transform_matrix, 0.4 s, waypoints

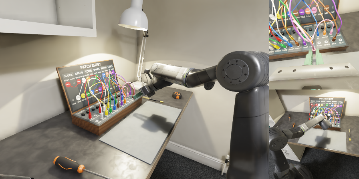R 713 -20 861, 67 35 -66, 43 -90 -3, 10. Camera 66 427 1183, 78 -52 -33, -54 -84 5
matrix: 0.608 0.432 0.666 0.713 0.263 -0.901 0.345 -0.020 0.749 -0.035 -0.661 0.861; gripper: 0.010

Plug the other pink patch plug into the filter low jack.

matrix: 0.546 0.467 0.696 0.779 0.284 -0.884 0.371 -0.015 0.788 -0.005 -0.616 0.840; gripper: 0.000
